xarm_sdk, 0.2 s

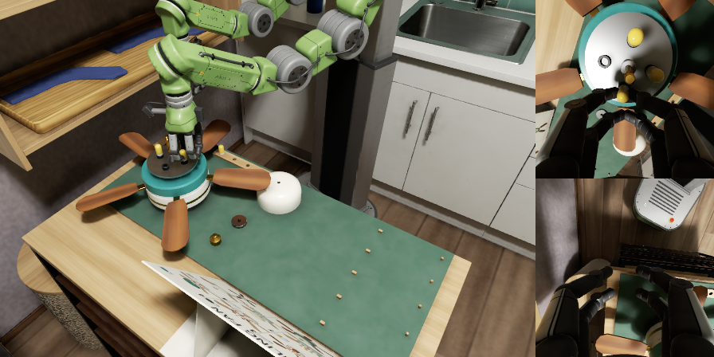R 461 -156 138, 0 0 -100, -45 89 0, 31, tips 18 -24 146, 18 23 146, -18 23 146, -18 -23 146. L 617 151 162, 2 0 -100, -70 -72 -1, 8, tips 18 10 144, 18 -14 145, -18 -4 145, -18 4 144. Base. Camera 888 878 786, -41 -59 -69, -81 59 -3
right.set_servo_cartesian([461.0, -156.2, 138.4, 179.9, -0.2, -153.2])
right.set_gripper_position(210)
right.move_thumb(18.2, -23.8, 146.3)
right.move_index(18.4, 23.3, 146.1)
right.move_middle(-18.4, 23.1, 146.1)
right.move_ring(-18.4, -23.0, 146.1)
left.set_servo_cartesian([616.9, 151.5, 162.1, -179.2, -0.5, -44.3])
left.set_gripper_position(52)
left.move_thumb(17.7, 9.5, 144.1)
left.move_index(18.4, -14.3, 144.8)
left.move_middle(-18.4, -4.1, 144.5)
left.move_ring(-18.4, 4.5, 144.4)
base.move(0.0, 0.0, 0.0)

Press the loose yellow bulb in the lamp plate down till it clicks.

right.set_servo_cartesian([461.8, -156.0, 138.1, 179.9, -0.2, -153.2])
right.set_gripper_position(211)
right.move_thumb(18.2, -23.9, 146.2)
right.move_index(18.4, 23.4, 146.1)
right.move_middle(-18.4, 22.8, 146.2)
right.move_ring(-18.4, -23.1, 146.0)
left.set_servo_cartesian([613.2, 152.5, 142.3, -179.7, 0.3, -44.3])
left.set_gripper_position(0)
left.move_thumb(17.7, -27.1, 116.6)
left.move_index(18.4, 37.2, 100.1)
left.move_middle(-18.4, 43.7, 96.6)
left.move_ring(-18.4, -43.0, 96.1)
base.move(0.2, 0.0, 0.0)
